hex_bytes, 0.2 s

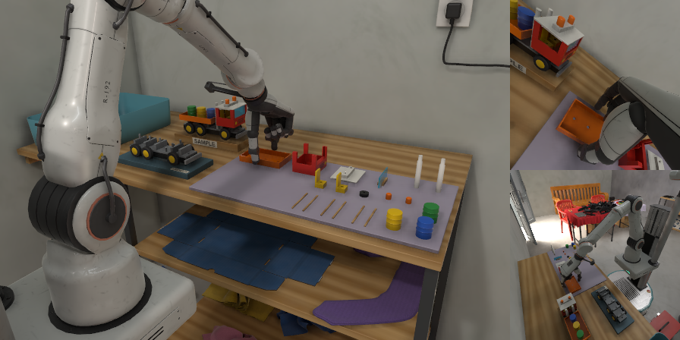R 17 426 1112, 1 100 1, 51 -1 86, 59, tips 21 11 177, 22 122 178, 9 62 106, -14 57 94, -30 55 85. Base. Camera 465, -1 40 92, 100 3 0

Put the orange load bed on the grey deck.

8038018498008008009EE8008508007FE7B07FD800800800800800800800800800800800800
